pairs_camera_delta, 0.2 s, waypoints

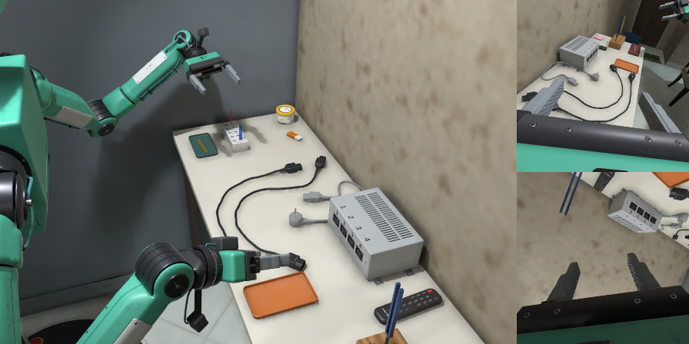R 18 155 902, 77 1 63, -63 7 77, 70. L -115 -261 1515, 55 70 -46, -82 34 -46, 110. Camera 975, -1 -81 -59

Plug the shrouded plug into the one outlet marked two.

R: position x=+17 y=+1 z=+48 rotation rx=-7.0 ry=-5.6 rz=-1.5 | L: position x=-1 y=+0 z=+0 rotation rx=+0.0 ry=+0.1 rz=-0.1
